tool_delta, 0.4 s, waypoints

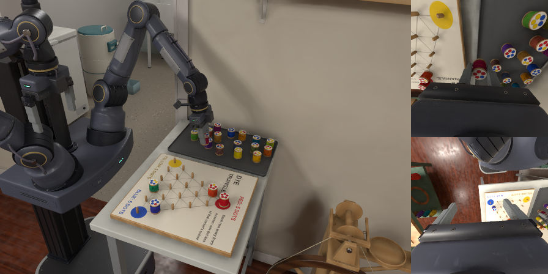R -368 420 717, 0 100 0, 35 0 94, 110. L 23 687 1041, 19 98 -8, 38 0 93, 32. Base. Camera 791, 2 55 84, 100 -4 0

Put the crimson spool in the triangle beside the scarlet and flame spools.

R500500500 L437359509500500500492
